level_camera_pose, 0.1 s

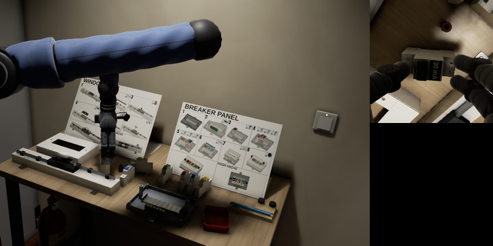R -243 740 1366, -1 100 1, 23 1 -97, 55, tips 0 -39 177, 15 38 178, -15 38 178. Base. Camera 829, 4 40 92, 100 -9 0
R439685591499600501523501403055t500500500i500500500m500500500 B500500500

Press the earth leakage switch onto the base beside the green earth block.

R438689591499600501522501402055t500500501
